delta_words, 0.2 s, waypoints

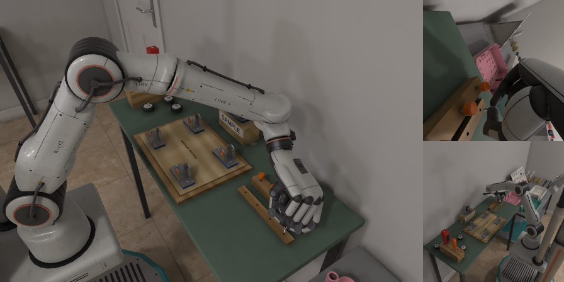R 162 628 433, -31 87 -39, 67 -9 -74, 0, tips 25 53 155, 27 77 157, 9 62 92, -14 58 83, -30 58 75. Base. Camera 665, -2 62 78, 100 3 0

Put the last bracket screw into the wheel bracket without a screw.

R up 2t501506497i501495497m500501498r499501498l500501498
